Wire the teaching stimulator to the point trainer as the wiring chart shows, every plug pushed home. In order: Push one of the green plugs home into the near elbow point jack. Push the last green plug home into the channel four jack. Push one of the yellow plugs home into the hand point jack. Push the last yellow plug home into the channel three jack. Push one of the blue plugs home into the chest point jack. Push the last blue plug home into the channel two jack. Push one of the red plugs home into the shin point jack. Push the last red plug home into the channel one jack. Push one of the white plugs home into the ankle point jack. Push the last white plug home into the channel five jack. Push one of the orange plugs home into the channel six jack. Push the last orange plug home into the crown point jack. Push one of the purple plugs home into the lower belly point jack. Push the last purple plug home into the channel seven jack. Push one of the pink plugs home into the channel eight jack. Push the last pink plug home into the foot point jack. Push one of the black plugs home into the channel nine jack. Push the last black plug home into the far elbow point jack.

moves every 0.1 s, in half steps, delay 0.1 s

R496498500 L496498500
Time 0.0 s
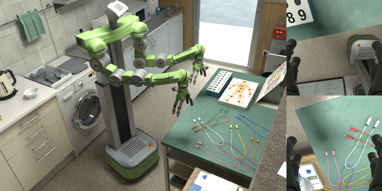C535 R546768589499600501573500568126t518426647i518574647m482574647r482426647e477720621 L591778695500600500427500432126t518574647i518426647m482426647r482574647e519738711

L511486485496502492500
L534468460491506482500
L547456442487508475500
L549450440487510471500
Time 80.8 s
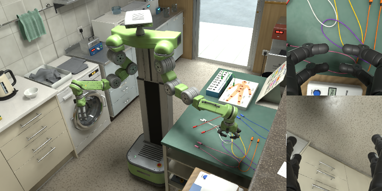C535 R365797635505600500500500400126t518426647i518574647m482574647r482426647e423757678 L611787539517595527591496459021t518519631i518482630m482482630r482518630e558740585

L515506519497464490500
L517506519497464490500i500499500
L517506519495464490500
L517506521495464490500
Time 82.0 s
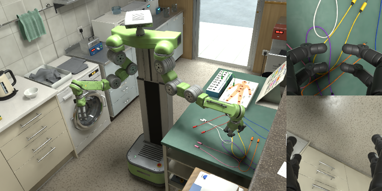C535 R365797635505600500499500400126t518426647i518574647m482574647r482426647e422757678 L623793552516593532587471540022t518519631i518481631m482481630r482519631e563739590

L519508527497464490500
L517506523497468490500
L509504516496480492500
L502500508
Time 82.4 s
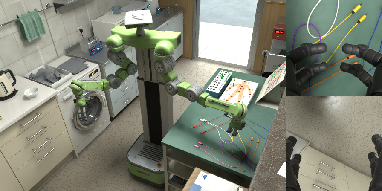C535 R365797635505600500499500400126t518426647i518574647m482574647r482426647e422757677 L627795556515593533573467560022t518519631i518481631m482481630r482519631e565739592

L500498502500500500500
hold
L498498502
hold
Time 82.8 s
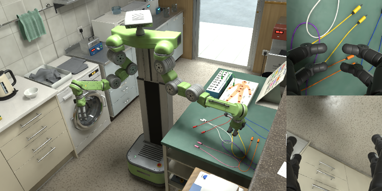C535 R365797635505600500500500400126t518426647i518574647m482574647r482426647e422757677 L627795556515593534573467560022t518519631i518481631m482481630r482519631e565739592

L500498504500498498500
L507502512498484494500
L515506523497472490500
L517508527497466488500
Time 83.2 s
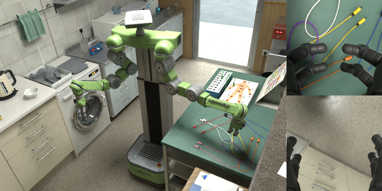C535 R365797635505600500500500400126t518426647i518574647m482574647r482426647e422757677 L629796558515593534564465568022t518519631i518481631m482481630r482519631e566739592

Re500498500 L517508529497464488500e510512508
L517506527497464488500
L517508527497464488500
L517506527497464486500
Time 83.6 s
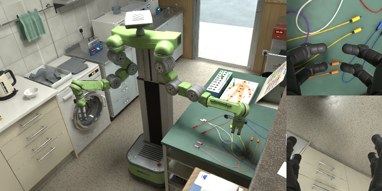C535 R365797635505600500500500400126t518426647i518574647m482574647r482426647e422757678 L633798564514592536540462583022t518519631i518481631m482481630r482519631e568741594

L513508527497464486500
L513508527497466486500
L515506527497466486500
L513506527497466486500
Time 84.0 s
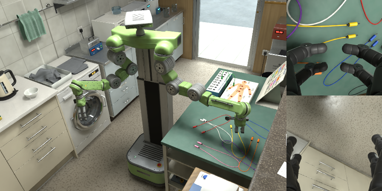C535 R365797635505600500500500400126t518426647i518574647m482574647r482426647e422757678 L636800569514592537512461591022t518519631i518481631m482481630r482519631e569741597

L511506525497466486500
L511508525497464486500
L511508525499464486500
L509508524499466486500
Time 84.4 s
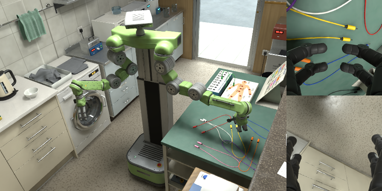C535 R365797635505600500500500400126t518426647i518574647m482574647r482426647e422757678 L639802574513591539482463591022t518519631i518481631m482481630r482519631e571741598

L509506522497466486500
L507506522497466486500
L507506522497466486500
L505508520497466484500
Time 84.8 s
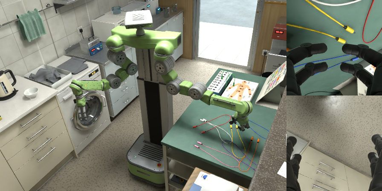C535 R365797635505600500500500400126t518426647i518574647m482574647r482426647e422757677 L641804579512591541455468584022t518519631i518481631m482481630r482519631e572741600

L505508520499466484500
L503506518499466486500
L503504516497466484500
L501506516497466484500
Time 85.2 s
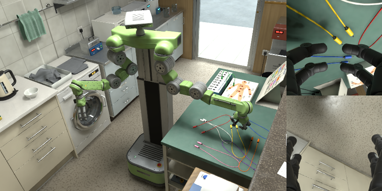C535 R365797635505600500500500400126t518426647i518574647m482574647r482426647e422757678 L642806582512590542431477569022t518519631i518481631m482481630r482519631e572742601

L501506516499466484500
L501504514499466484500
L499504512497466484500
L497504512497466484500
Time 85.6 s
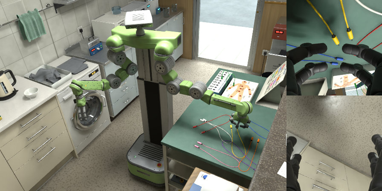C535 R365797635505600500500500400126t518426647i518574647m482574647r482426647e422757678 L642807585512589544413487548022t518519631i518481631m482481630r482519631e572742602

L498506510499466484500
L498506508499466484500
L498506506497470486500
L498504506498482492500
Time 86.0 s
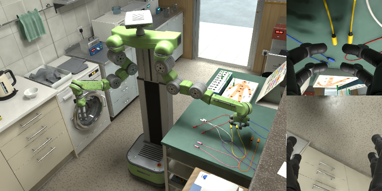C535 R365797635505600500500500400126t518426647i518574647m482574647r482426647e422757678 L642809587511588546403499525022t518519631i518481631m482481630r482519631e573742602

L498500504
hold
hold
Re500498500 L502512506508498498500e504514492
Re500496500 L505528512516496497500e511524485
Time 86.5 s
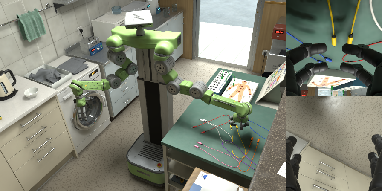C535 R365797635505600500500500400126t518426647i518574647m482574647r482426647e422757678 L642810587510588547402500522022t518519631i518481631m482481630r482519631e573743601

Re500496500 L505534510518496497500e515524479
Re500496500 L506532506518496495500e517518475
Re500498500 L504534504520494495500e520512469
Re500498500 L502530506520496495500e522504467
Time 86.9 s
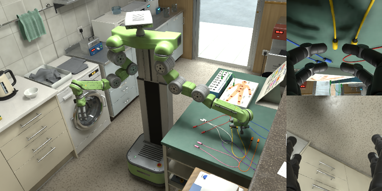C535 R365797635505600500499501400126t518426647i518574647m482574647r482426647e423756678 L643818589510578561401499517022t518519631i518481631m482481630r482519631e578746595

L501518516512498495500e506514490
L501508528e489534515
L500506532500500500500e487534523
L501506530e493524520
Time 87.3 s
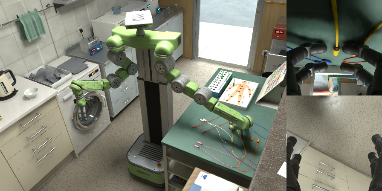C535 R365797635505600501500501400126t518426647i518574647m482574647r482426647e423756678 L644821593511574566401501516022t518519631i518481631m482481630r482519631e578751597

L499506520
hold
hold
Lt500498500i500501500m500502500r500498500
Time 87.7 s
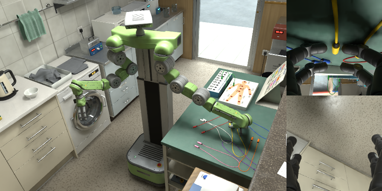C535 R365797635505600500499500400126t518426647i518574647m482574647r482426647e423756678 L644821596511574566401500516022t518519630i518481630m482481630r482519631e577753598

Lt500495500i500505500m500505500r500495500
hold
Lm500505500r500495500
L498502502t500497501i500504501m500505500r500495500
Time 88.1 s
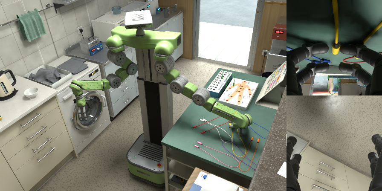C535 R365797635505600500500500400126t518426647i518574647m482574647r482426647e423756678 L644821596511574566401500516013t518514630i518485630m482485630r482514631e577753598

Li500504501m500505500r500495500
Lt500497501i500504501m500505500r500495500
Lt500502500i500499500m500505500r500495500
Li500499500m500505500r500495500
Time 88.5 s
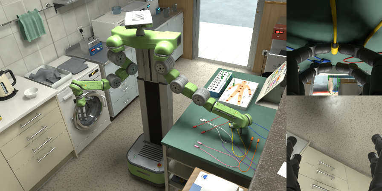C535 R365797635505600500500500400126t518426647i518574647m482574647r482426647e423756678 L644821596511574566401501516008t518512631i518488631m482491631r482509631e577753598

Lt500500499i500501500m500502500r500498500
Lt500496499i500506498m500504497r500496497
Lt500492497i500511495m500510493r500490493
Lt500490495i500516491m500514490r500486490
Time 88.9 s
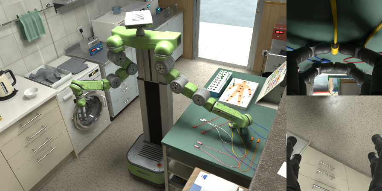C535 R365797635505600500500500400126t518426647i518574647m482574647r482426647e423756678 L644821596511574566401500516007t518512630i518489630m482494630r482506630e577753598

L498496502m500513491
L498488502t500490495i500516491m500514491r500486491
L498476502t500492496i500512494m500510494r500489494
L498470502t500495498i500508496m500506497r500494497
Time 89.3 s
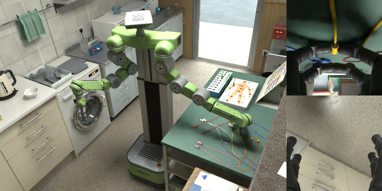C535 R365797635505600500500500400126t518426647i518574647m482574647r482426647e423756678 L644820596511574566401500516006t518511630i518489630m482494630r482506630e576753598

L494470494490500503500
L493470482478500507500
L490470463470502508500t500495497i500509495m500507496r500493496
L485470445465502510500t500493496i500511494m500509495r500491495
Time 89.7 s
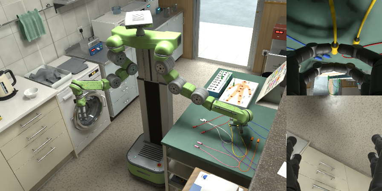C535 R365797635505600500500500400126t518426647i518574647m482574647r482426647e423756678 L642813591509584554402499517006t518511631i518489631m482494630r482506630e574752601

L480470427463502510500t500492495i500512492m500510493r500490493
L476470415463502510500t500491495i500514492m500512493r500488493
L475470407463500510500t500490494i500515490m500513491r500487491e503472484
L475470405463500510500i500516490m500514491r500486491e505474482
